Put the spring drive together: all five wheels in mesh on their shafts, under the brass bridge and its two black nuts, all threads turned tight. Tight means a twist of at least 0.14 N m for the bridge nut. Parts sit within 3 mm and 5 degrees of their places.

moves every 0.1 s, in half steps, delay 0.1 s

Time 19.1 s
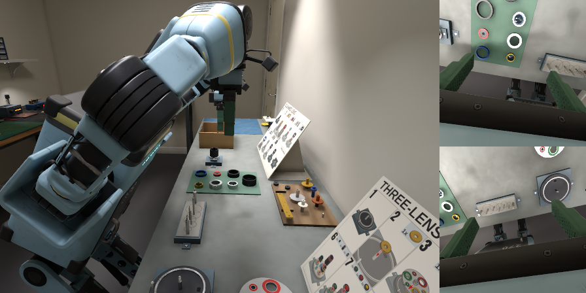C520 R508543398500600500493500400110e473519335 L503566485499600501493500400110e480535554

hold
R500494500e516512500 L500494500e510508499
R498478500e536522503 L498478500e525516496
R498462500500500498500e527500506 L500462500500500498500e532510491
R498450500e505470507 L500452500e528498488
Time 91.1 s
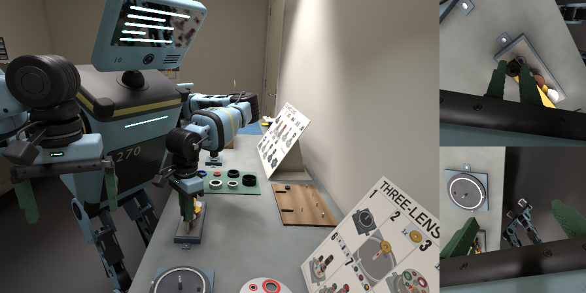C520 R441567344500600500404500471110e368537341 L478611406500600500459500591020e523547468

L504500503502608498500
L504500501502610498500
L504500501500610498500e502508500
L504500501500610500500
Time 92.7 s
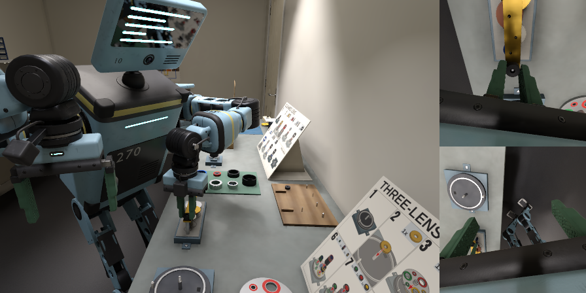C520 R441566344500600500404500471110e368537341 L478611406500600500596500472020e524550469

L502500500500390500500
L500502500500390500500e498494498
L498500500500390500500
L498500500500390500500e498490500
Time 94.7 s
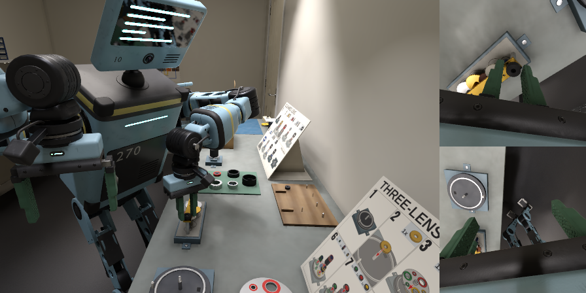C520 R441567344500600500404500471110e368536341 L479611406500600500423500436027e522541468

L498498500498390500500e496480501
L500500500498390500500
L500500500500390502500
L500502500500398502500e496486499
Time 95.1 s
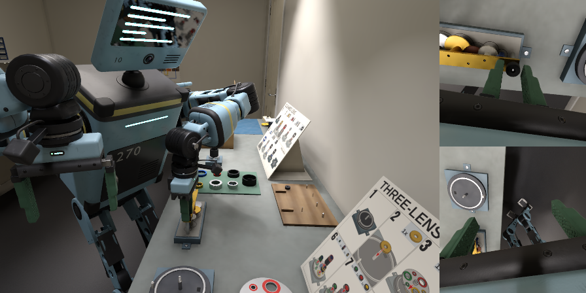C520 R441566344500600500404500471110e368536342 L478611406501600500506500400027e521538468

L500500500500436500500
L500500500500486500473
L500498500500544500500
L500500500500588500500
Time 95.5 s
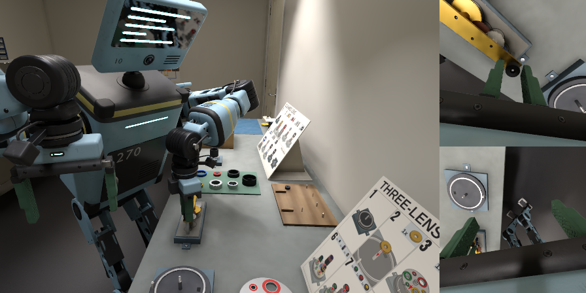C520 R441566344500600500404500471110e368537341 L478611406500600500537500407019e521537468

L500500500500606500500e504514501
L500500500500610500500
L500500502500610500500
L500500502500610498500e504512501
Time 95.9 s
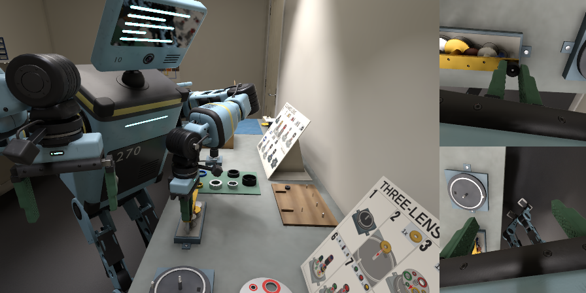C520 R441566344500600500404500471110e368536342 L478611406500600500460500408019e522541468

L500500502500610498500
L500500502502610498500e502510500
L502500502502610498500
L502500502502610498500e502510500
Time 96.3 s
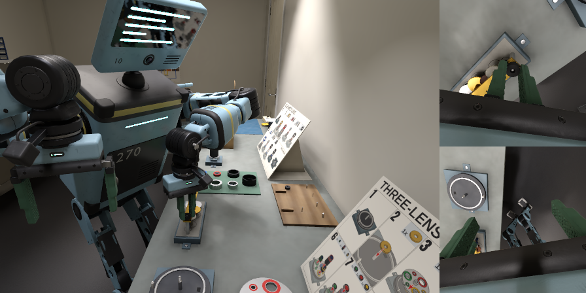C520 R441566344500600500404500471110e368536342 L478611406500600500405500469019e523543468

L502500502502610500500
L502500502502610498500e500504500
L502500502500608498500
L502500502500610498500
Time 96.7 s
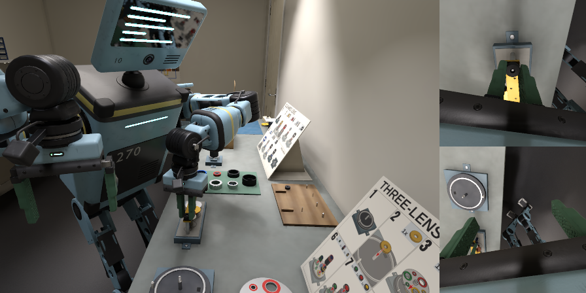C520 R441566344500600500404500471110e368536342 L478611406500600500408500540019e523545468

L502500502500610498500e502506500
L504500503500610498500
L504500503500610498500
L504500503500610498500e500502500
